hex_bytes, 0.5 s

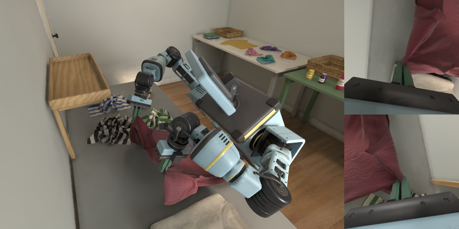R -185 594 828, -25 84 -48, -80 -46 -39, 3. L -31 582 513, -37 93 -3, 85 35 40, 2. Base. Camera 1611, 0 56 83, 100 0 0

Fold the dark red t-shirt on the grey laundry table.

722927AA36FC79A7B9FE97A4698AB28CA7E9825FFF800800800
